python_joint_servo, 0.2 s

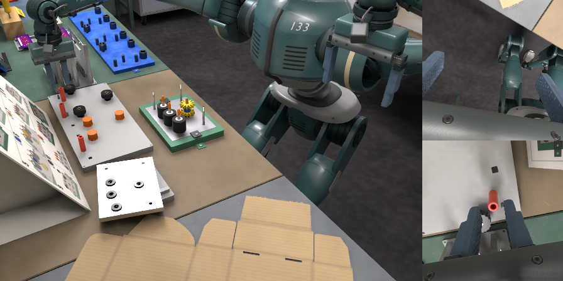R joints 113 54 -119 64 -73 87 -68, 536 -450 82, 0 0 -100, 97 -26 0, 28. L joints 156 66 -115 111 -52 115 -133, 308 319 284, 0 0 -100, 0 -100 0, 110. Torso joints 253. Base. Camera 970 606 657, -57 -57 -60, -71 70 0
right.servo_j([1.979, 0.935, -2.076, 1.124, -1.281, 1.523, -1.184])
right.gripper.move(0.028)
left.servo_j([2.722, 1.154, -2.001, 1.932, -0.915, 2.003, -2.314])
left.gripper.move(0.110)
torso.move(0.253)
base.move(0.000, 0.000, 0.000)

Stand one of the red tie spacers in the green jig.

right.servo_j([1.945, 0.941, -2.076, 1.134, -1.288, 1.485, -1.189])
